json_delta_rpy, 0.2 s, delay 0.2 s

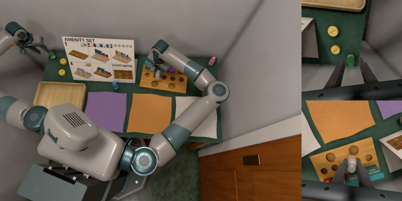R 588 -122 124, 0 0 -100, 25 97 0, 31. L 475 619 134, 17 10 -98, -51 86 -1, 46. Base. Camera 57 -270 1161, 32 12 -94, 35 -94 0

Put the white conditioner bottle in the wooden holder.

{"right": {"position": {"x": 7.2, "y": 5.1, "z": -16.4}, "grip": 0.22}, "left": {"position": {"x": 3.7, "y": 1.7, "z": -22.2}}}
